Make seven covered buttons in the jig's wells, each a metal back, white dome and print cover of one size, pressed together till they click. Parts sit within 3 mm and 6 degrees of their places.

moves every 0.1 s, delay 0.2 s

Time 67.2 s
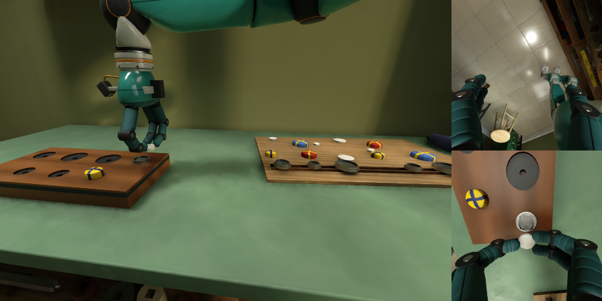C521 R456533339499600500515500599017t500482629i512516631m488515631e531466341 L387470194500600500569500572126t500575645i512426647m488426647e398447128 E460521

R489507502
R493507502
R497507500i500496498
R499506500
R500505500
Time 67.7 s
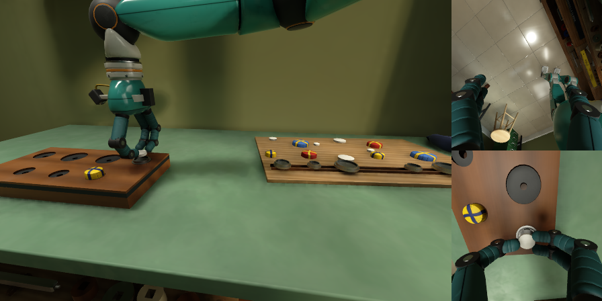C521 R451537340500600500515500599017t500482629i512516631m488515631e525469339 L387470194500600500569500572126t500575645i512426647m488426647e398447128 E460521

R500504500
R500503500t500502499i500497498m500498499
Rt500501500i500499500m500499500
Rt500499500i500501500m500501500
Rt500498500i500503500m500503500
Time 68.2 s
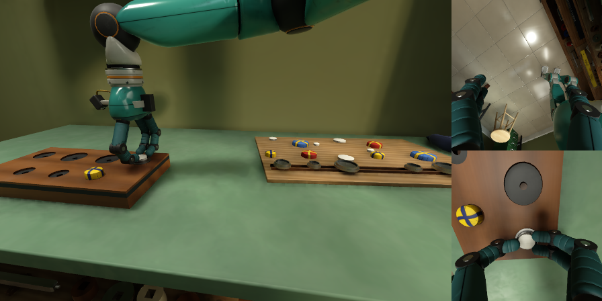C521 R451539340500600500515500599017t500481629i512515630m488515631e525470339 L387470194500600500569500572126t500575645i512426647m488426647e398447128 E460521

Rt500497500i500504500m500504500
Rt500498500i500503500m500503500
hold
hold
R501494500e501493501
R503488501
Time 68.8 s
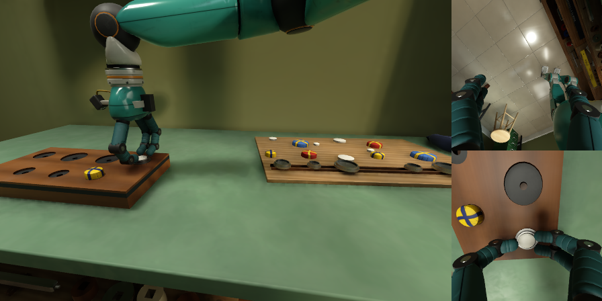C521 R451539340500600500515500599023t500479629i512519630m488518631e525470339 L387470194500600500569500572126t500575645i512426647m488426647e398447128 E460521

R512483504i500501500m500501500
R524483507t500497500i500504500m500505500
R538487510t500492501i500508500m500509500
R548493513
R553497514t500495500
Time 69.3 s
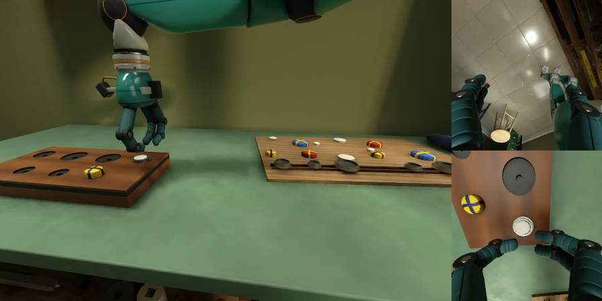C521 R459532342500600500515500599026t500478629i512521631m488521631e536464341 L387470194500600500569500572126t500575645i512426647m488426647e398447128 E460521

R554500514e550490498
R554502514i500501500e550488494
R554504514
R554508514
R554509515
